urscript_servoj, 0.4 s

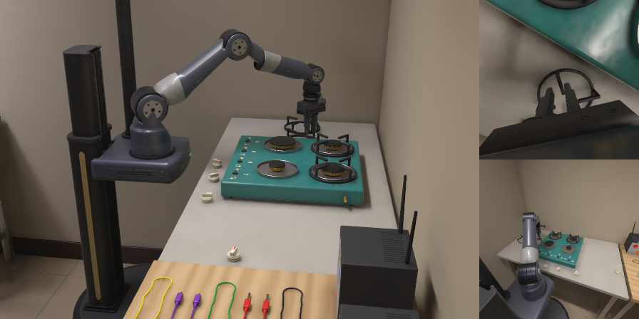R joints -28 64 44 0 72 73, 612 294 908, 0 -1 -100, -71 -71 0, 23. Torso joints 522. Base. Camera 634 -1807 1650, -13 91 -38, 99 14 0
servoj([-0.4905, 1.1149, 0.7681, -0.0056, 1.2578, 1.2801])
rq_move(202)
set_torso([0.522])
set_base([0.000, 0.000, 0.0000])

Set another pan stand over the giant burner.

servoj([-0.4874, 1.1129, 0.7736, -0.0034, 1.2530, 1.2765])
